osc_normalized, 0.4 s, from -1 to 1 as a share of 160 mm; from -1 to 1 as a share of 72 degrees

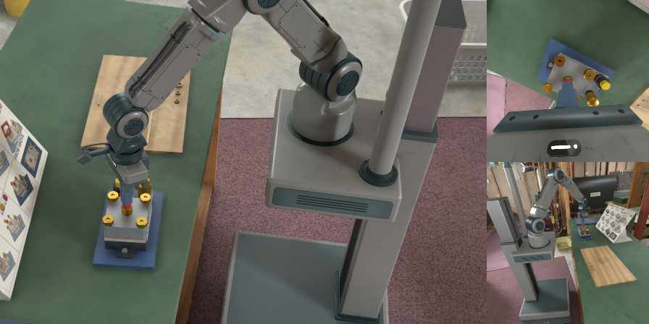R 460 331 132, 2 1 -100, 57 -82 0, 0. Base. Camera 194 1416 1286, 2 -73 -68, -99 -10 8

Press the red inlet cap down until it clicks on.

[0.004, 0.002, 0.032, 0.000, 0.000, 0.000, 0.96, 0.000, 0.000, 0.000]
